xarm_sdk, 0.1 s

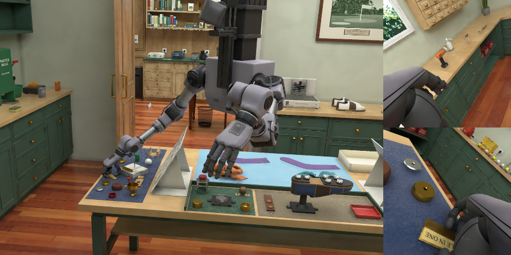R 317 -625 -3, 0 0 -100, 95 -31 0, 18, tips 15 23 108, 23 69 109, 5 44 75, -11 40 67, -27 38 59. L 675 480 497, 7 -18 -98, -99 -17 -4, 96, tips 15 12 123, 26 -105 124, 5 -106 125, -16 -106 122, -40 -102 103. Base. Camera 1479 1157 906, -68 -68 -27, -71 70 3
right.set_servo_cartesian([317.0, -625.4, -2.6, 180.0, 0.0, 71.7])
right.set_gripper_position(164)
right.move_thumb(15.4, 23.0, 108.2)
right.move_index(22.9, 69.0, 109.2)
right.move_middle(5.0, 44.0, 74.6)
right.move_ring(-11.3, 40.1, 66.6)
right.move_little(-27.0, 37.6, 59.4)
left.set_servo_cartesian([675.1, 480.2, 496.6, -177.7, -10.7, -80.8])
left.set_gripper_position(850)
left.move_thumb(15.0, 12.0, 123.1)
left.move_index(25.9, -105.4, 124.4)
left.move_middle(5.0, -106.2, 125.3)
left.move_ring(-16.1, -106.3, 121.7)
left.move_little(-39.7, -102.0, 103.2)
base.move(0.0, 0.0, 0.0)

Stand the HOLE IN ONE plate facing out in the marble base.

right.set_servo_cartesian([317.0, -625.4, -3.7, 180.0, 0.0, 71.7])
right.set_gripper_position(171)
right.move_thumb(15.4, 21.8, 108.1)
right.move_index(23.0, 66.1, 109.1)
right.move_middle(5.0, 44.0, 74.7)
right.move_ring(-11.3, 40.1, 66.9)
right.move_little(-27.0, 37.5, 58.9)
left.set_servo_cartesian([675.1, 480.3, 496.7, -177.7, -10.7, -80.8])
base.move(0.1, 0.0, 0.0)
